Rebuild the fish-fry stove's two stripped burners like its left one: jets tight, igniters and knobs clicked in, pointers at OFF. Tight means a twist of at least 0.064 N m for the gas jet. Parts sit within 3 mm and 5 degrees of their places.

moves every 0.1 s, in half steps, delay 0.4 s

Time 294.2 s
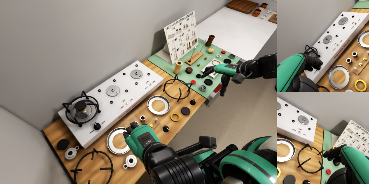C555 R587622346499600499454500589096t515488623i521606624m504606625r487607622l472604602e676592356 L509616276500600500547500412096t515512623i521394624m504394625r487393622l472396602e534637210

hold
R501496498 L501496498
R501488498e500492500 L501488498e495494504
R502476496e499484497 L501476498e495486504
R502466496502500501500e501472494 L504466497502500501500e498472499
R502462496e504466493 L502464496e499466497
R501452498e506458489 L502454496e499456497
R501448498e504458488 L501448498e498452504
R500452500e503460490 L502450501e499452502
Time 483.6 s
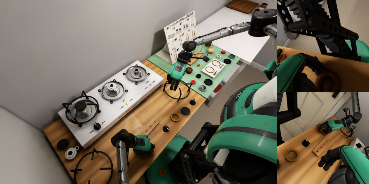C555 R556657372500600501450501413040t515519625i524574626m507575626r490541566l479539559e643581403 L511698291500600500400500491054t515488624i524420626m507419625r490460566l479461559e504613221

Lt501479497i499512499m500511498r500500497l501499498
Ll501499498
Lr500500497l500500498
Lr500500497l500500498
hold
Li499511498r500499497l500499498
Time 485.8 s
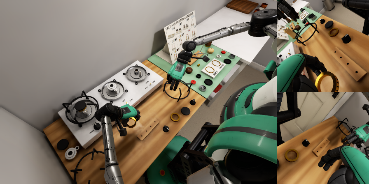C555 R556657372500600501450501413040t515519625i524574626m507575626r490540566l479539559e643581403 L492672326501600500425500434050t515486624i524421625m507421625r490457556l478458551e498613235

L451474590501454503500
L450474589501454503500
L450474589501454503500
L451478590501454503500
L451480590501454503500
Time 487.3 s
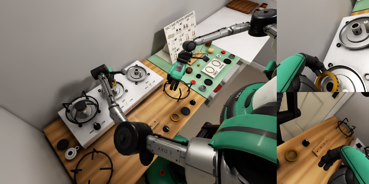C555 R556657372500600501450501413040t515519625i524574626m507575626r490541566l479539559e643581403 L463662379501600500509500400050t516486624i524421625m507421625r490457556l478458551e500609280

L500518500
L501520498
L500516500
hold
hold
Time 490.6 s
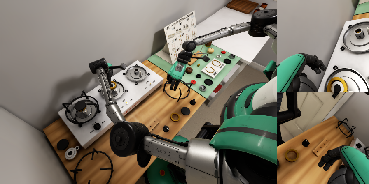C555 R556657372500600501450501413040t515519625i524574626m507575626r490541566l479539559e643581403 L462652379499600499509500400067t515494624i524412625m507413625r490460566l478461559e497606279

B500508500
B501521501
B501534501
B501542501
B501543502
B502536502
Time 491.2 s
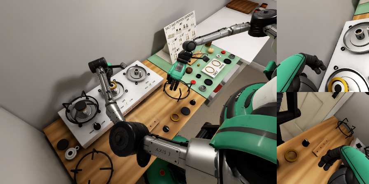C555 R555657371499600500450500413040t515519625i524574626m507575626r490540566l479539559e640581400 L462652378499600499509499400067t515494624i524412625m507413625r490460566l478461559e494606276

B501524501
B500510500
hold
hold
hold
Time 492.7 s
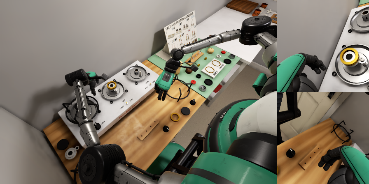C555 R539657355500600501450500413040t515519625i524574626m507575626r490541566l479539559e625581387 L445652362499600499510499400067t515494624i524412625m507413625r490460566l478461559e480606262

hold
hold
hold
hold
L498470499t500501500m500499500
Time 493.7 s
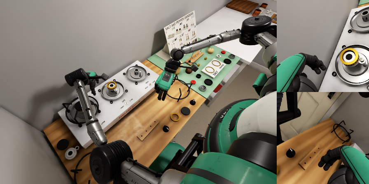C555 R538657355500600501450501413040t515519625i524574626m507575626r490541566l479539559e625581387 L444648361499600500510500400067t515494624i524412625m507412625r490460566l478461559e483609264

L493404478497500501500
L486428457496498503500
L479486435495498504500
L476542425495498504500
L472570423497496505500
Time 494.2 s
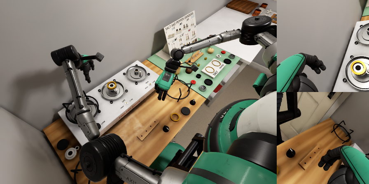C555 R538657355500600501450501413040t515519625i524574626m507575626r490541566l479539559e625581387 L444621361499600499510500400068t515495624i524412625m507412625r490460566l478461559e479600266

L471576426496496507500
L470578428495494506500
L469580430495490504500
L465580432497488505500
L460578434496488507500
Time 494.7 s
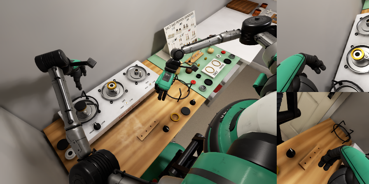C555 R538657355500600501450501413040t515519625i524574626m507575626r490541566l479539559e625581387 L438625342494600496513497401068t515495624i524412625m507412625r490460566l478461559e477608249

L457578435496486507500
L455578439498482508500
L452578441498480508500
L451578443498478508500
L447578446500476509500
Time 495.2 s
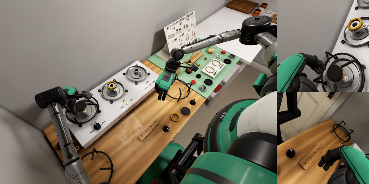C555 R538657355500600501450501413040t515519625i524574626m507575626r490541566l479539559e625581387 L427646324489599492523495403068t515495624i524412625m507412625r490460566l479461559e480615233

L444576447499476511500
L443578450499476511500
L445578454502476510500
L460570464503480508500
L474558476501486507500
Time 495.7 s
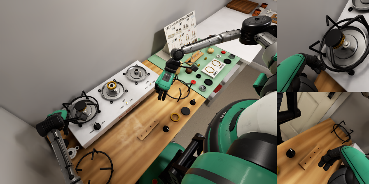C555 R538657355500600501450501413040t515519625i524574626m507575626r490541566l479539559e625581387 L413668308484598488542496410068t515495624i524412625m507412625r490460566l479461559e484619226

L488532489
hold
hold
L500500500
hold
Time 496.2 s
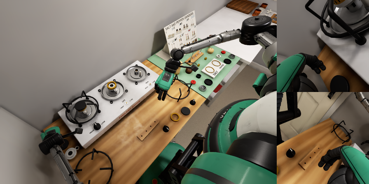C555 R538657355500600501450501413040t515519625i524574626m507575626r490541566l479539559e625581387 L402687298480597485558500418068t515495624i524412625m507412625r490460566l478461559e486622230

L500502500
L500516500
L500532500
L499538502
L501538503
L500530500
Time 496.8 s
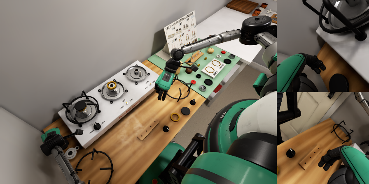C555 R538657355500600501450501413040t515519625i524574626m507575626r490541566l479539559e625581387 L402687298479597485558500418068t515495624i524412625m507412625r490460566l478461559e486622230

L500524500
L501512498
hold
hold
L500500500
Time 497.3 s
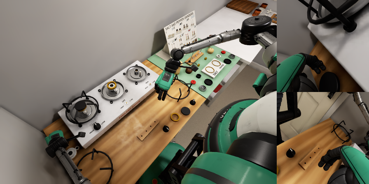C555 R538657355500600501450501413040t515519625i524574626m507575626r490541566l479539559e625581387 L402696298479597485558500418068t515495624i524412625m507412625r490460566l478461559e487623235

hold
Lt500497500i499503500m500503500
Lt500495500i500505500m500505500
hold
Lt500495500i500505500m500505500
Lt500496500i500505500m500505500
Lt500496500i500505500m500505500
Lt500501500i500505500m500505500
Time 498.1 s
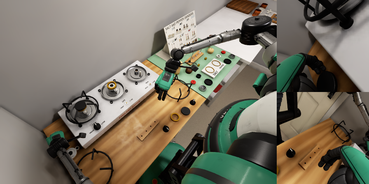C555 R538657355500600501450501413040t515519625i524574626m507575626r490541566l479539559e625581387 L402698298479597485558500418061t515492624i524415625m507415625r490460566l478461559e487623235

Lt500499500i500501500m500501500
Lt500491499i499504500m500504499r500500499l500500499
Lt501482498i499506499m500506498r500500497l501500497
Lt501478497i499509499m500509498
Lr500500497l501499497
Lt501478497i499511499m499511498r500500497l501499497
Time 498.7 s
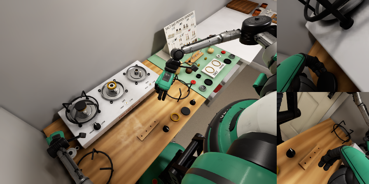C555 R538657355500600501450501413040t515519625i524574626m507575626r490541566l479539559e625581387 L402698298479597485558500418054t515490624i524420625m507421626r490460566l478461559e487623235

hold
Lr500500497l500500498
Lr500500497l500500498
L500496500500498500500
L500472500500494500500
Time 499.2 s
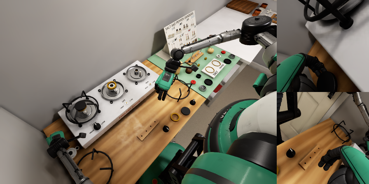C555 R538657355500600501450501413040t515519625i524574626m507575626r490541566l479539559e625581387 L402698298479597485558500418051t515487624i524421625m506422625r490460561l479460554e487623235

L498440499502490501500r499499498l500499499
L498410499503486504500
L500392500504482505500
L502386501505480503500r500498499l500499499
L503386504504480502500
L510390516504486502500
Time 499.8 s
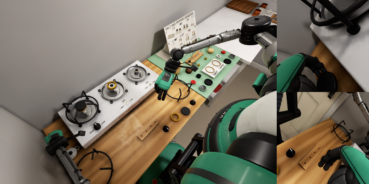C555 R538657355500600501450501413040t515519625i524574626m507575626r490541566l479539559e625581387 L402692298479597485561500421051t515487624i524421626m506422625r490460558l479460552e487623232

L522398532504494502500
L540424554503506499500e488490514
L555450573501516498500e492494525
L564474585499524497500e496502534
L567488589499530497500e500504538
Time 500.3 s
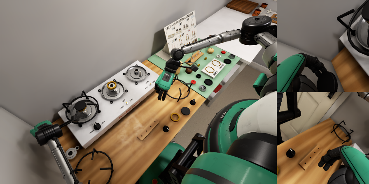C555 R538657355500600501450501413040t515519625i524574626m507575626r490541566l479539559e625581387 L403660300478597486573506432051t515487624i524421626m506422625r490458556l478458551e485620225

L568498587499530497500e501506541
L567496589499530497500
L568498587498532499500
L566494586498532499500
L566496586498530499500
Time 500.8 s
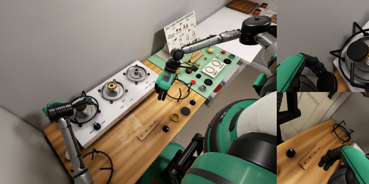C555 R538657355500600501450501413040t515519625i524574626m507575626r490541566l479539559e625581387 L419651321478597490559505419051t515487624i524421626m506422625r490458556l478458551e484620234

L568498587500530500500
L568498587500532500500
L568496587498532499500t500479496m501510497r500499499
L566496586498530499500
L566500586500530500500
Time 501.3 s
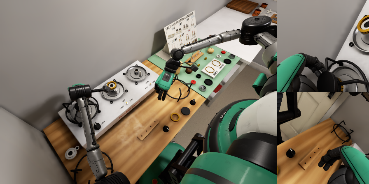C555 R538657355500600501450501413040t515519625i524574626m507575626r490541566l479539559e625581387 L435651342476597494536503407051t515487624i524421626m506422625r490458556l478458551e485620246

L565512583499530502500
L562524577499528502500
L544538554499520502500
L524546528500510500500
L509532509
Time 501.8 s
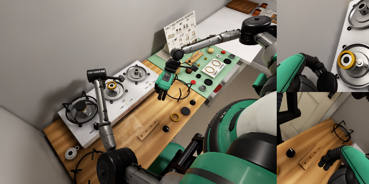C555 R538657355500600501450501413040t515519625i524574626m507575626r490541566l479539559e625581387 L455651369475597500504501400051t515487624i524421626m507421625r490457556l478458551e490616267

L500510500502500501500
hold
hold
hold
hold
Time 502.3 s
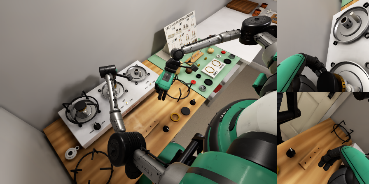C555 R538657355500600501450501413040t515519625i524574626m507575626r490541566l479539559e625581387 L463661379475597502492500400051t515487624i524421626m507421625r490457556l478458551e495616274

L500502500502500496500
L500508500503500495500
L500512500t502479497
L500514500
L502514501
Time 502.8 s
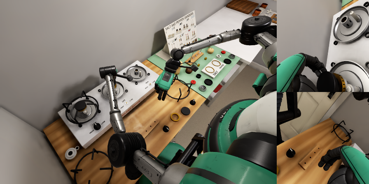C555 R538657355500600501450501413040t515519625i524574626m507575626r490541566l479539559e625581387 L463661379474597502492500400051t515487624i524421626m507421625r490457556l478458551e494616273

L503512499
L501506498
hold
hold
L500502500498500499500t501489499i499506499m500505499
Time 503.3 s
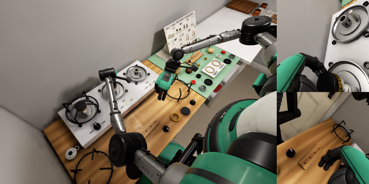C555 R538657355500600501450501413040t515519625i524574626m507575626r490541566l479539559e625581387 L463665379477597503492501400051t515487624i524421626m507421625r490457556l478458551e495616274

Lt500501500i500501500m500501500
L500500500i500499500m500499500
Lt500501500i500498500m500498500
Lt500501500i500497500m500498500
Lt500502500i500497500m500497500
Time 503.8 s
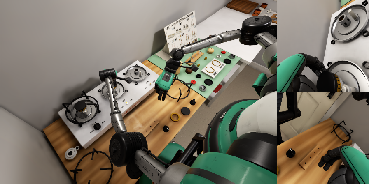C555 R538657355500600501450501413040t515519625i524574626m507575626r490541566l479539559e625581387 L463665379477597503492501400051t515488624i524421625m507421625r490457556l478458551e495616274

Lt500507500i500493500m500492500r500501504l500501503
Lt500506500m500493500
Lt500504500r500502507l501502506
hold
Lt500499500r500500504l500500503
Lr500500502l500500502
Lr500500502l500500502
